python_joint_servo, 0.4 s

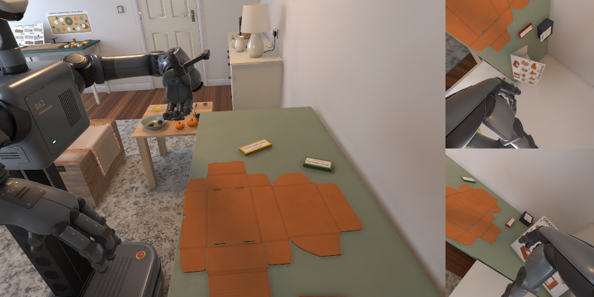R joints -15 65 48 131 77 -95 18, 412 -459 1076, 0 0 -100, 100 0 0, 96, tips 17 -13 122, 29 106 123, 6 107 125, -18 107 121. L joints 73 49 -63 99 -37 22 -63, 534 -156 1218, 7 -87 49, -14 48 87, 96, tips 17 13 122, 29 -106 123, 6 -107 125, -18 -107 121. Torso joints 595. Base. Camera 674 -713 1406, -8 84 -53, 100 5 -6
right.servo_j([-0.258, 1.128, 0.831, 2.284, 1.344, -1.649, 0.310])
right.gripper.move(0.096)
right.move_thumb(0.017, -0.013, 0.122)
right.move_index(0.029, 0.106, 0.123)
right.move_middle(0.006, 0.107, 0.125)
right.move_ring(-0.018, 0.107, 0.121)
left.servo_j([1.273, 0.856, -1.094, 1.730, -0.639, 0.385, -1.106])
left.gripper.move(0.096)
left.move_thumb(0.017, 0.013, 0.122)
left.move_index(0.029, -0.106, 0.123)
left.move_middle(0.006, -0.107, 0.125)
left.move_ring(-0.018, -0.107, 0.121)
torso.move(0.595)
base.move(0.000, 0.000, 0.000)

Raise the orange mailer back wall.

right.servo_j([-0.258, 1.128, 0.832, 2.285, 1.344, -1.650, 0.311])
left.servo_j([1.102, 0.848, -1.002, 1.817, -0.123, -0.157, -0.555])
